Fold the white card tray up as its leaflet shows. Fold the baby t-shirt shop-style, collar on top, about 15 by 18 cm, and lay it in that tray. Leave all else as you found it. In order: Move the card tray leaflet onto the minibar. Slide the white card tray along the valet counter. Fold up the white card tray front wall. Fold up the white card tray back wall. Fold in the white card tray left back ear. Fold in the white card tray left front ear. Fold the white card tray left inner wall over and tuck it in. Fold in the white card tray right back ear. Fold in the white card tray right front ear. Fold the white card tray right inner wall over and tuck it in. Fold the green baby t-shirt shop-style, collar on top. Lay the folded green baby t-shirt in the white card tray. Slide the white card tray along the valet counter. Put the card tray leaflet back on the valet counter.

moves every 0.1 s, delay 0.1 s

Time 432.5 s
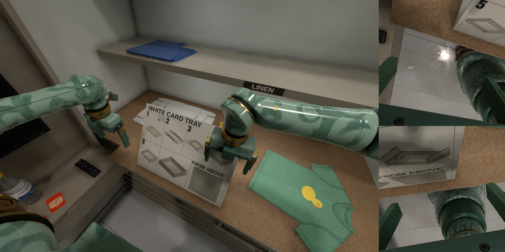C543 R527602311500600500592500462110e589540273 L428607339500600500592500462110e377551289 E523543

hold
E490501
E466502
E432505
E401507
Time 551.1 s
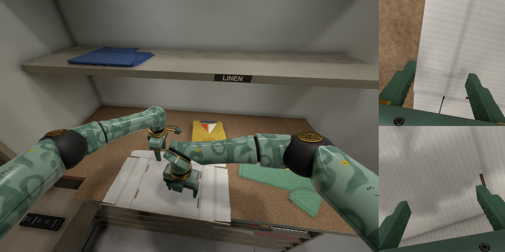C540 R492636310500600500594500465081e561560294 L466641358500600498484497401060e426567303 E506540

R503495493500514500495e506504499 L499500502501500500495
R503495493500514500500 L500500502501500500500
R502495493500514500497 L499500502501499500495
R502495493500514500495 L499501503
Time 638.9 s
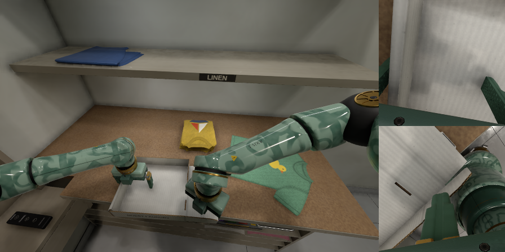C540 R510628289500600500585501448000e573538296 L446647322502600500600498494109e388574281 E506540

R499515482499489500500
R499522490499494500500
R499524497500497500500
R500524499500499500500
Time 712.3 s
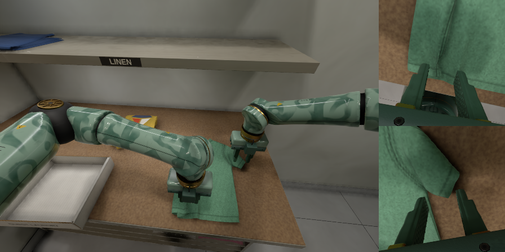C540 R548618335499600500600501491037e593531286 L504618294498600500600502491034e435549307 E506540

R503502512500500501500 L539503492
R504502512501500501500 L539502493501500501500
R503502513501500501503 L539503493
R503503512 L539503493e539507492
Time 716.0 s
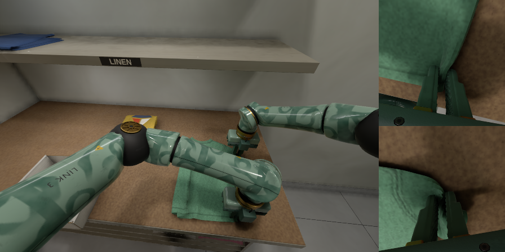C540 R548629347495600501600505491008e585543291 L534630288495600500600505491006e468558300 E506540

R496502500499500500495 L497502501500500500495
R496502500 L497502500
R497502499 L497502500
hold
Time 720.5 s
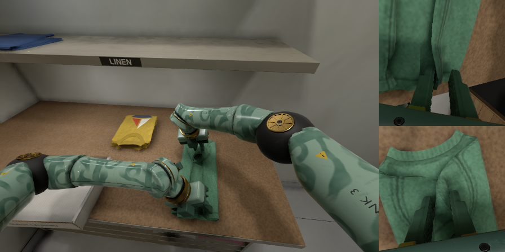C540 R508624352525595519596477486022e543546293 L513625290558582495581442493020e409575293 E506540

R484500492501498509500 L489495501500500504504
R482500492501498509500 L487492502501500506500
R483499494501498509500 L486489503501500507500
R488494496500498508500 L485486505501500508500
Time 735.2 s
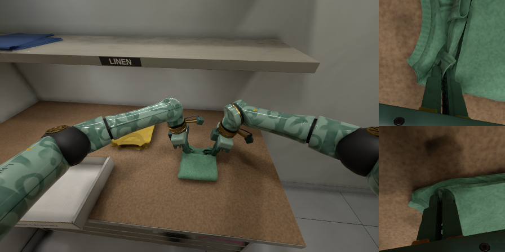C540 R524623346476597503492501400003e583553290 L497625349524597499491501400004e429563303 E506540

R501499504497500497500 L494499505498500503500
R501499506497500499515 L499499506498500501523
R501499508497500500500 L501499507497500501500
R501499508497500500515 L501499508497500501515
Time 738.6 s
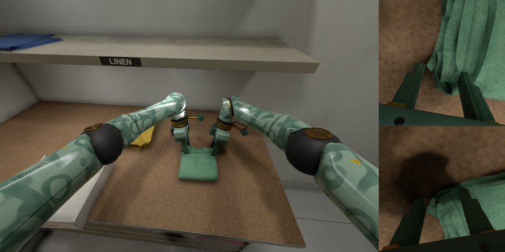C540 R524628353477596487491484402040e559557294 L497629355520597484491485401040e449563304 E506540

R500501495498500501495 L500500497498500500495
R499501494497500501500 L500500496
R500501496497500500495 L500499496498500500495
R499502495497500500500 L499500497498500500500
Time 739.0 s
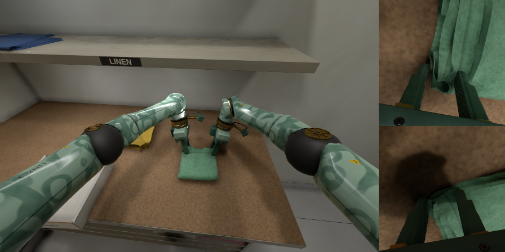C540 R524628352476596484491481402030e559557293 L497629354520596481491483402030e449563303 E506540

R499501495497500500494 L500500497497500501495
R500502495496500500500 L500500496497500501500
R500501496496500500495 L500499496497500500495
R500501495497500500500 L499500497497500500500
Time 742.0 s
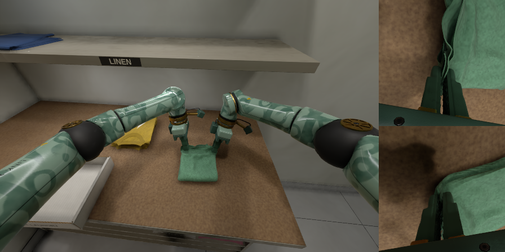C540 R523619346477596486492483402005e574551293 L497620349520596483492484402005e438561305 E506540

R500498499
hold
hold
R500497498505500499500 L499497498505500500500
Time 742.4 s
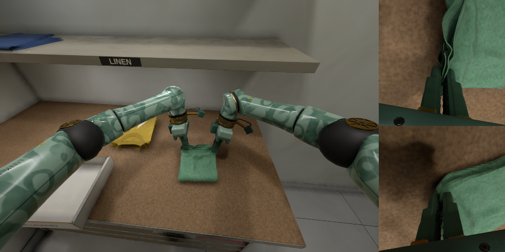C540 R523618346477596486492484402005e574551293 L497619348520596483492484402005e437561305 E506540

R500495496509500499500 L499494496509500499500
R500491493511500499500 L499491493510500499500
R500489492510500499500 L499489492510500499500
R499486491509500499500 L499487491509500499500e479493498
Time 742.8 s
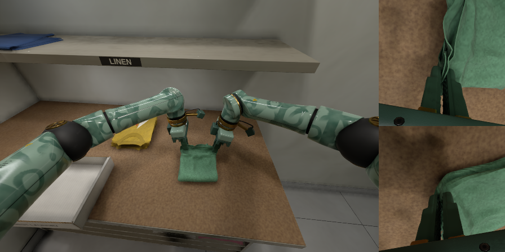C540 R523615344478598500491498400005e584548291 L496616346521598497492498400005e428560304 E506540

R498484490508500499500 L499485489508500499500
R499482487506500500500 L499482487506500500500
R499481485504500500500 L499480486505500500500
R499479484503500500500 L498480485503501500500
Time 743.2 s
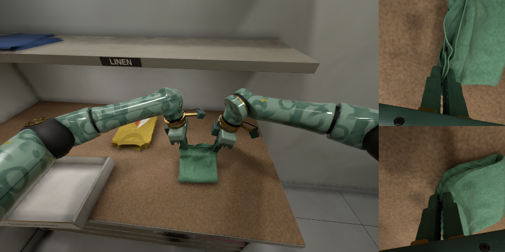C540 R523608339479597510491508401005e591543288 L496609341522597506492508401005e421557303 E506540

R498480483503500499500 L498480483502501500500
R498480482 L498480482501500500500
R498481481500500500500 L498481481
R498481482 L498482481500500500500
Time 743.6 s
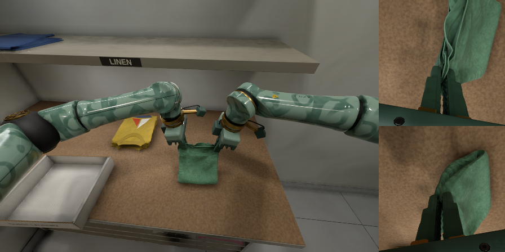C540 R522599331479597512491511401005e595538286 L495601334522597508492510401005e416552303 E506540

R498482483 L498483483
R498483485 L498483485
R498482487 L498482487
R497482490 L497482490
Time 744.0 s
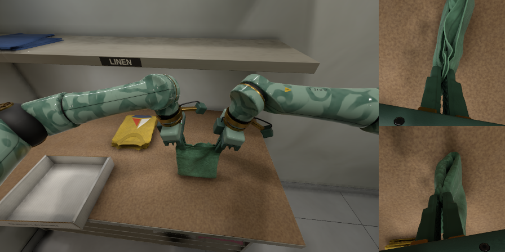C540 R521592325479597512491510401005e598534285 L494593327522597508492510401005e413547303 E506540

R495481493 L495481494
R492482497 L492481497
R490482500 L490482499
R487483503 L487483502
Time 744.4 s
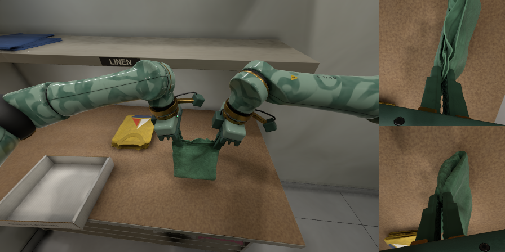C540 R518584323479597512491510401005e596529285 L491585326522597508492510401005e410541302 E506540

R484484505 L484484505
R481485507 L481485507
R479486509 L479486509
R478488510 L478488510
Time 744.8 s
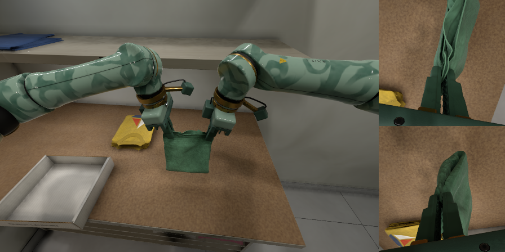C540 R511578326479597511491510401005e588526288 L484579329522597508492510401005e405538299 E506540

R477490511 L478490510
R476492511 L477492511
R477493511 L476493511
R477494511 L477495511
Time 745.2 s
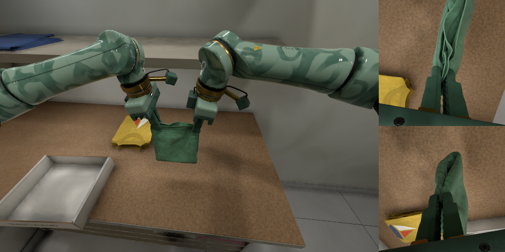C540 R501575331480597511491510401005e576524291 L474576334522597508492510401005e399537296 E506540

R478495511 L478496510
R479496510 L479497509
R481497509 L481497508
R484498507 L483497507
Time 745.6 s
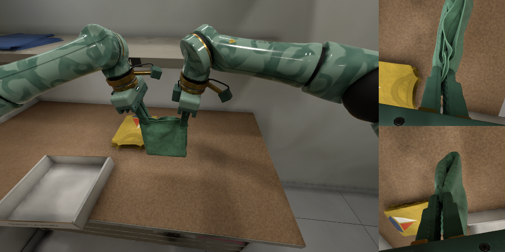C540 R491573336479597511491510401005e566523293 L465574338522597508492510401005e395537293 E506540

R486498506 L485498506
R488498504 L489499504
R491499503 L491499503
R494499502 L494499502
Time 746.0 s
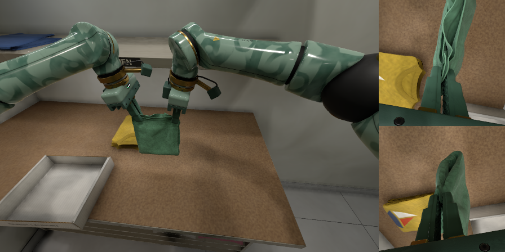C540 R486573338479597511491510401005e559523293 L459574340522597508492510401005e393538292 E506540

R496500501 L497499501
hold
hold
hold
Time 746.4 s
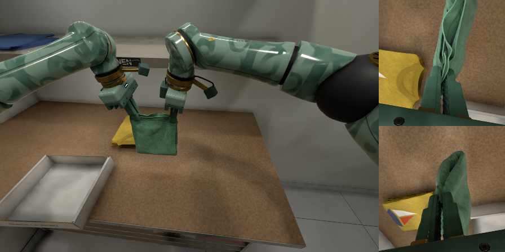C540 R485573338479597512491510401005e558524293 L458574341522597508492510401005e393538292 E506540

hold
hold
hold
hold
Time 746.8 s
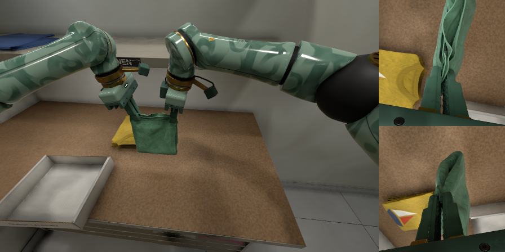C540 R485573338479597512491510401005e558524293 L458574341522597508492510401005e393538292 E506540

hold
hold
hold
hold
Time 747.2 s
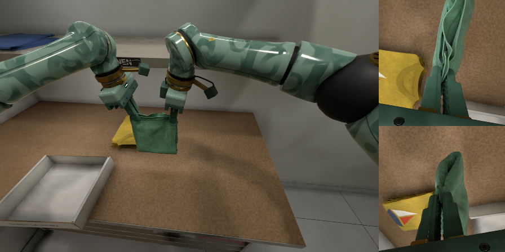C540 R485573338479597512491510401005e558524293 L458574341522597508492510401005e393538292 E506540

B499504501
B497511501
B495518502
B492525503
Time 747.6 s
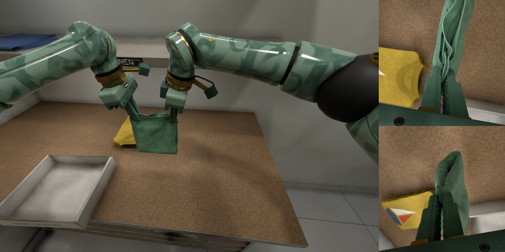C540 R485573338479597512491510401005e558524293 L458574341522597508492510401005e392538292 E506540

R499499499 B490531504
B489536505
B488540505
B487544505
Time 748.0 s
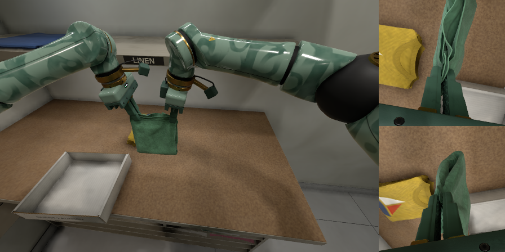C540 R485573338479597512491510401005e558524293 L458574341522597508492510401005e392538292 E506540

B486547506
L499499499 B485549507
B485550507
B486549506
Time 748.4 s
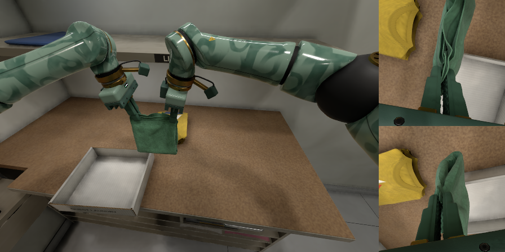C540 R485573338479597512491510401005e558524293 L458574341522597508492510401005e393538292 E506540

B486547506
B486544506
B487541505
B489537504
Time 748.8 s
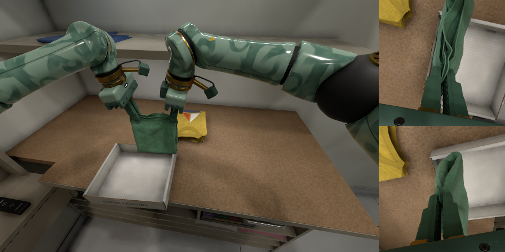C540 R485573338479597512491510401005e558524293 L458574341522597508492510401005e393538292 E506540

B491531504
B493524504
B495518503
B497512501
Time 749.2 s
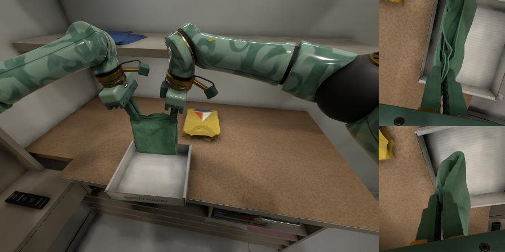C540 R485573338479597512491510401005e558524293 L458574341522597508492510401005e393538292 E506540

hold
hold
hold
hold
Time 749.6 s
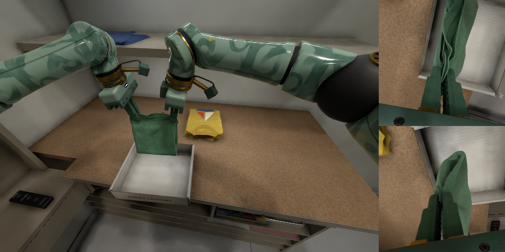C540 R485573338479597512491510401005e558524293 L458574341522597508492510401005e392538292 E506540

hold
hold
hold
hold
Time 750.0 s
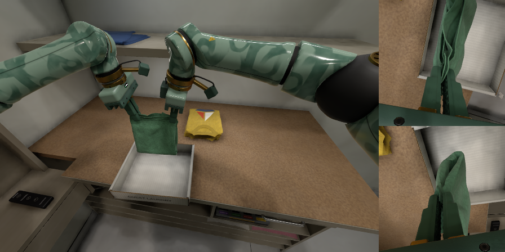C540 R485573338479597512491510401005e558524293 L458574341522597508492510401005e393538292 E506540

R500500500502500500500 L500501499501500500500
R499502501503499500500 L499502500502500499500
R500506501504499499500 L499505501504500499500
R500509502505500499500 L500509501506500499500
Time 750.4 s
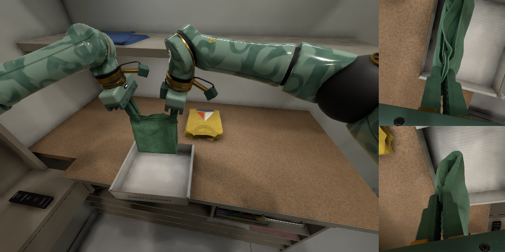C540 R485574339480597515492514401005e559524293 L458575341523597511492513401005e391539291 E506540

R500511502507500499500 L500512502507500500500
R500512502507500499500 L500512503507500500500
R501513503507500500500 L501513503507500499500
R501514504507500500500 L501514504507500499500
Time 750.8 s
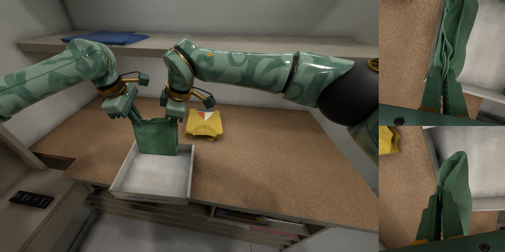C540 R485580340480595524492523403005e561526294 L458581342524595521492523403005e389544289 E506540

R501514504507500499500 L500514504507500499500
R500514504507500499500 L500514504507500499500
R500513504507500500500 L500514504507500500500
R501512503507500500500 L500513503506499500500
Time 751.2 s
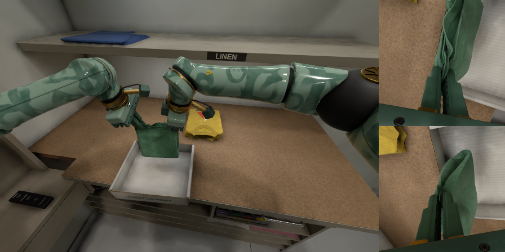C540 R485586342481592534492533406005e562529294 L459587344524592530492533406005e387549287 E506540

R501510502506500499500 L500510502506499499500
R500508501505500499500 L500507502505500499500
R500506501504500500500 L500505501504500500500
R501504501503500500500 L500504501503500500500
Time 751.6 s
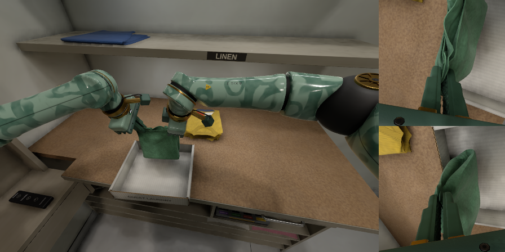C540 R485590343482590540492540409005e563531294 L459591345525590536492539408005e386552285 E506540

hold
hold
hold
R500499500
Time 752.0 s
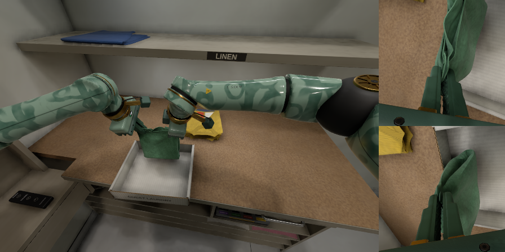C540 R485590343482589541492541409005e563531294 L459591346525589537492540409005e386552285 E506540

hold
hold
hold
hold
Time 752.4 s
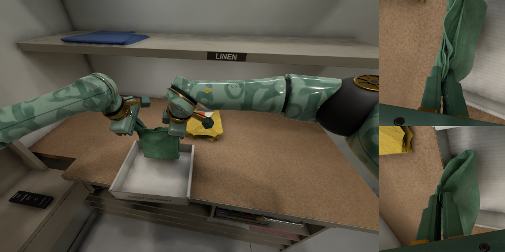C540 R485590343482589541492541409005e563531294 L458591346525589537492540409005e386552285 E506540

R500500502501500500500 L501500502502500500500
R501501504502500500500 L501501505
R501503507503500499500 L501503507503500500500
R501505509503500499500 L501505509
